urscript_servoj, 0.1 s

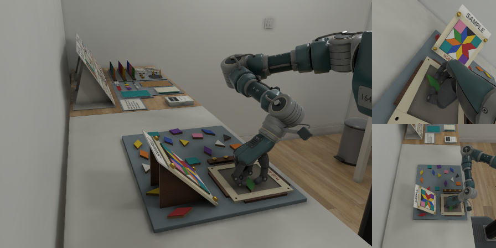R joints 70 44 -98 133 27 -83 96, 420 -43 836, -1 6 -100, 100 1 0, 12, tips 18 28 107, 18 65 108, 6 45 65, -10 42 58, -22 41 52. Torso joints 662. Base. Camera 812 570 1287, -30 -88 -37, -95 31 2
servoj([1.2217, 0.7659, -1.7058, 2.3141, 0.4790, -1.4501, 1.6672])
rq_move(224)
set_thumb([0.018, 0.028, 0.107])
set_index([0.018, 0.065, 0.108])
set_middle([0.006, 0.045, 0.065])
set_ring([-0.010, 0.042, 0.058])
set_little([-0.022, 0.041, 0.052])
set_torso([0.662])
set_base([0.000, 0.000, 0.0000])

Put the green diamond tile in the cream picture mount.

rq_move(226)
set_thumb([0.017, 0.028, 0.107])
set_index([0.018, 0.064, 0.108])
set_ring([-0.010, 0.041, 0.058])
set_little([-0.021, 0.041, 0.052])
set_base([0.000, 0.000, -0.0001])
